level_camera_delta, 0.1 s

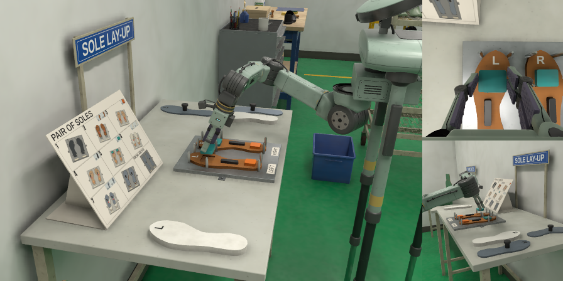R -5 627 1401, -36 92 12, 23 -4 97, 55. Base. Camera 712, 1 40 92, 100 -1 0

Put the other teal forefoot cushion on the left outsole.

R500519500500500500489 B500500500
